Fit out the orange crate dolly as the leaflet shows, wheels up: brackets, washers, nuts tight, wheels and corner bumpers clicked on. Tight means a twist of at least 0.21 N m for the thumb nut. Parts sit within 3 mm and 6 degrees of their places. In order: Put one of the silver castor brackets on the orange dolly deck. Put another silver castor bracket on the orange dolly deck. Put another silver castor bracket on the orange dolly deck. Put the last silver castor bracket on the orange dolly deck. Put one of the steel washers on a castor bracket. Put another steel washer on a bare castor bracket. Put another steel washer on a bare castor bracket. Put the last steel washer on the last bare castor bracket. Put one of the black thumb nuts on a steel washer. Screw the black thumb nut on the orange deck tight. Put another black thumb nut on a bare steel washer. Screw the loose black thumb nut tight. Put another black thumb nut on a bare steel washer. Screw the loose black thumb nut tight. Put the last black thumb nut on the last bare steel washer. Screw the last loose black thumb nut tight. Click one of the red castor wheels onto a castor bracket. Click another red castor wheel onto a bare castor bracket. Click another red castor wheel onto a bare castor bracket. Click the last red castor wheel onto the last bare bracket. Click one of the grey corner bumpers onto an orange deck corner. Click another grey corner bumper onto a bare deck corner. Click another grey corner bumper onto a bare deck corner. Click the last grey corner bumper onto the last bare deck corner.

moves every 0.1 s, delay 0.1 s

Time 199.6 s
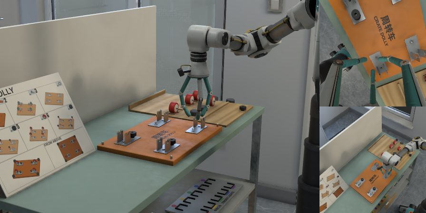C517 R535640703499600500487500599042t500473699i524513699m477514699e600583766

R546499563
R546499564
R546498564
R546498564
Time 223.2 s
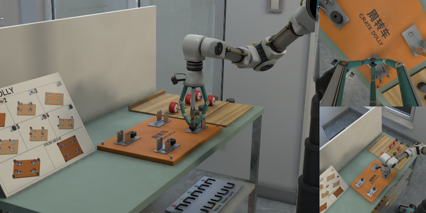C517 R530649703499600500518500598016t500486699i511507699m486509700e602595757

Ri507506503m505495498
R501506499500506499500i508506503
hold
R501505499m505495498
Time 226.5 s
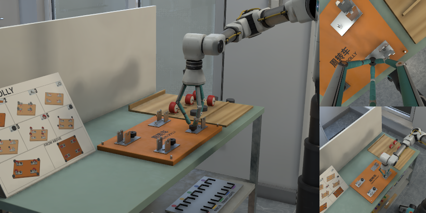C517 R531648703501600500600499504016t500486699i513508699m488507699e590562770

R501504499500444500500
R501508499500472501500
R500508499500511501500
R501505499500544500500
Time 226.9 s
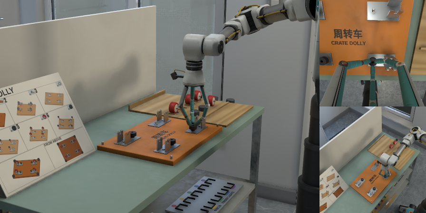C517 R531649703501600500582499557016t500486699i513508699m488507699e590560770

R501504499500566500500
R501504499500577500500m499499501
R501504499500580500500i499501501
R501504499500582500500e507514499
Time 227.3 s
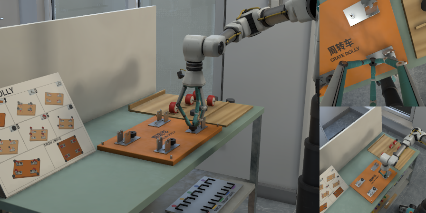C517 R531649703500600500600500505016t500486699i513506699m489508699e591564770

R501504499500582500500m498499501
R501504499500582500500i499502502m498499502
R501504499500582500500m497499502
R501505499500582500500
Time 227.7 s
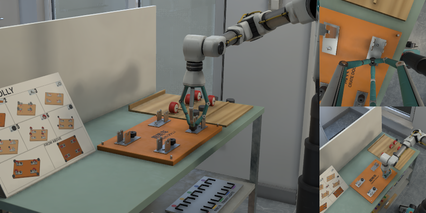C517 R531649703500600500567500426015t500486699i513506699m489507699e592568770

R501505499500582500500
R501505499500582500500i499503501e507513498
R501505500500582499500i499504501m497500501e506511498
R501505500500582499500e506512497
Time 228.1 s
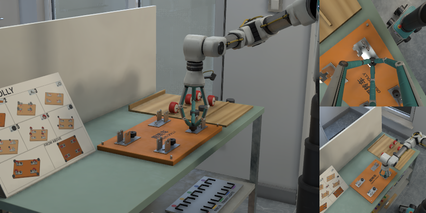C517 R531649702499600499485499401015t500486699i512505699m488506699e594573768

R501505500500582499500i500505501e508516496
R501505499500582500500e509519495
R501505499500583500500m497501501e509520494
R502505499500583500500i500505502
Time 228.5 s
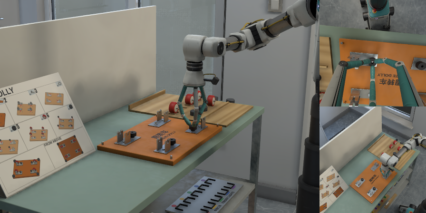C517 R531649703499600499409499459015t500485700i512506699m488506699e596578767

R502505499500582499500i501506502
R502505500500582499500m498501502
R502505500500582499500
R502505500500582499500i503504502e509523489
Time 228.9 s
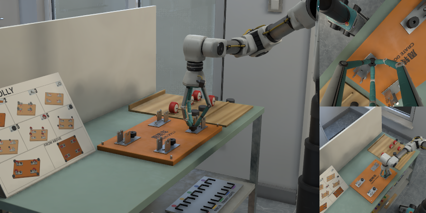C517 R530649702499600500406499534016t500485699i510508699m487507699e598583765

R502505500500582499500e509523488
R502505499500582499500i503503502e510524486
R502505499500582500500e510526484
R502505499500579500500i504502501e511526484
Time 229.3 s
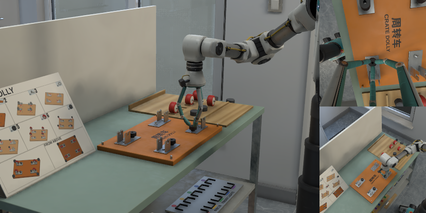C517 R530649703500600500467500594016t500485699i511508700m487508700e600590761

R502505499500558500500m498499501
R502505499500534499500i504502501
hold
R501505499500506500500i504502502m497498502
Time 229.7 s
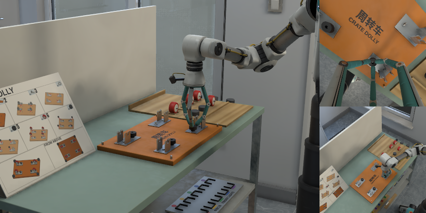C517 R531649703500600500534500594016t500485699i512508699m488508699e602597756

Ri504501502
hold
R501504499
R501500498
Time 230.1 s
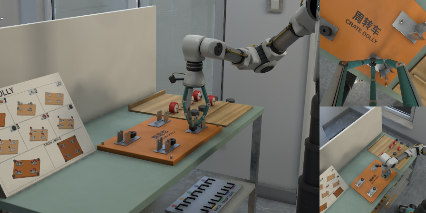C517 R531649703500600501538500592016t500485699i512508700m488508699e602597756

R501496498500497500500m497498501
R501495498500476500500i504501501m496498501
R501495499500452500500i500499500m496498501
R502496499500434500500i498498499m500501500
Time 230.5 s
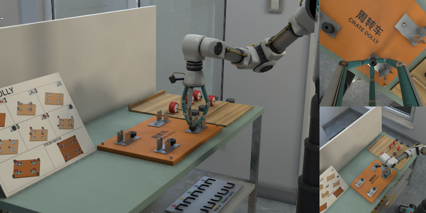C517 R531648703500600501526500597019t500485699i516509701m485506701e601596756

R501498499500425500500i497499499m502501499e495474519
R501499499500421500500i498499499m503501499
R501499499500420500500
R501499499500420500500
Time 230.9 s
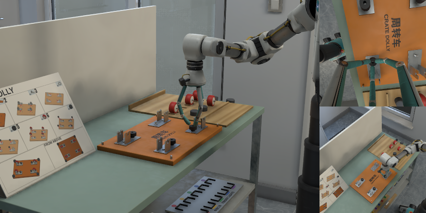C517 R531648703499600501448499585017t500485699i513507700m487507700e599589761

R501499499500420499500
R500498499500419500500
R501499499500419499500e495477511
R501499499500419500500
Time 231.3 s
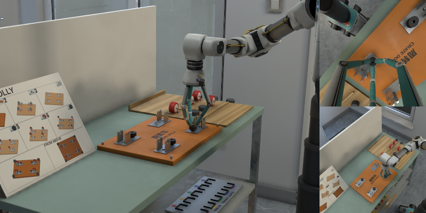C517 R531648703500600500401499514016t500485699i513507700m487507700e597583765

R501499499500419500500
R501499499500420500500
R500499499500420500500
R501499499500420500500
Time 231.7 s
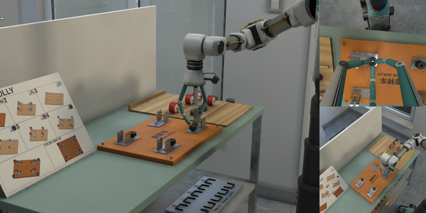C517 R531648703499600500427499432016t500485699i513507700m487507700e596576768

R500499499500419500500
R501498499500419500500e495481506
R501499499500419500500
R501498499500419500500
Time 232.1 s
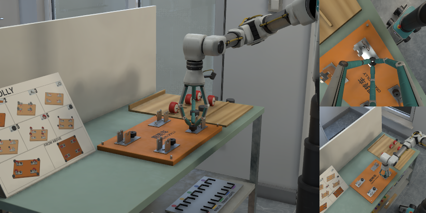C517 R531648703500600499507499400016t500485699i513507700m487507700e594571769

R500499499500419500500
R500499499501419500500
R501499498501420500500
R501499498500420500500
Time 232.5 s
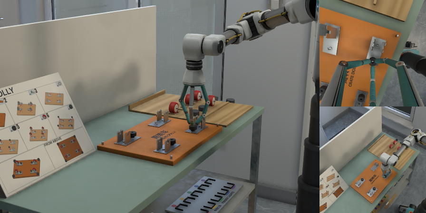C517 R531648703501600500582499442016t500485699i513507700m487507700e592566770

R501498499500420500500e496483503
R501499499500419500500
R500499499500423500500
R501504499500444500500
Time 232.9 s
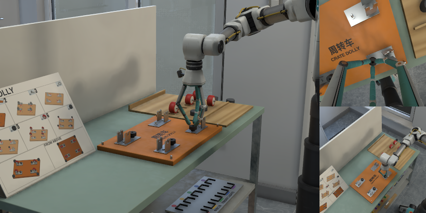C517 R531648703501600500596499526016t500485699i513507700m487507700e590562770

R500507499500471500500
R501507499500509500500
R501504499500540500500
R501504498500561500500
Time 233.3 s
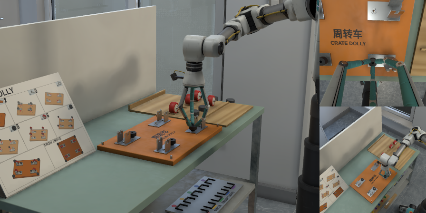C517 R531649703500600500586499551016t500485699i513507699m487508700e589560770

R501504498500571500500
R501503498500575500500e507513500
R501503499500576500500i499502501
R501503499500576500500m499498499
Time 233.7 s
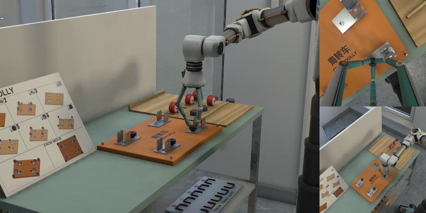C517 R531649703501600500598499479016t500485699i513506699m488509700e591564770

R501503499500576500500
R501503499500576500500m500497500
R501503498500576501500i499503502m501498500
R501503498500576501500
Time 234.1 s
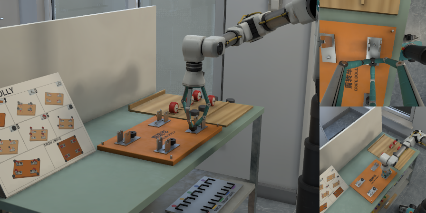C517 R531649703501600500552499414017t500485699i513506699m487507699e592568769

R501503498500576501500e509515498
R501504499500576500500i499504502
R500504499500576500500
R500504499500577500500i499505502m502500499
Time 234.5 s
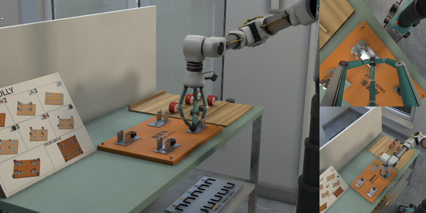C517 R531649703500600499473499404016t500485699i512506699m486506700e594573768

R501504499500577500500
R501504499501576500500
R501503500501572500500t500497500i503508503m500502500e507516495
R501498500501553500500t500492500i507511503m496504500
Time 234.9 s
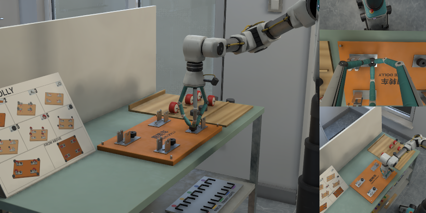C517 R531649702500600499411499454016t500485699i512505699m486507699e597579766

R501494500500532500500t500494500i509512503m496504500
R500493500i509512502m496502500
Ri502499499
Ri499495498
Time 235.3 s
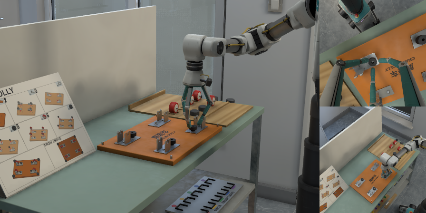C517 R531648703500600499401500489033t500479699i520517701m482511699e597581766

Ri498494498
Ri499497499
hold
R501499498501498500500t500497500i502501500m498501500
R501499498501489500500t500496500i503502500m497502500
